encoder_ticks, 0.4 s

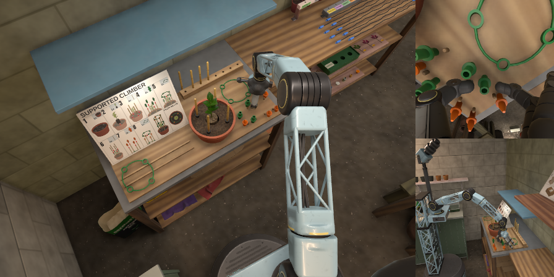R joints 27 66 5 68 -6 47 18, 823 -344 883, 0 0 -100, 78 -63 0, 40, tips 0 -33 158, 30 125 157, 0 31 160, -30 125 157. Torso joints 637. Base. Camera 209 182 2051, 40 -16 -90, -44 -90 -3
2355,2794,2102,2821,1984,2580,2251,40,0,-33,158,30,125,157,0,31,160,-30,125,157,637,0,0,2048

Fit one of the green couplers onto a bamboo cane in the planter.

2355,2796,2102,2821,1984,2576,2251,32,0,-28,158,30,125,157,0,26,160,-30,125,156,637,0,0,2048
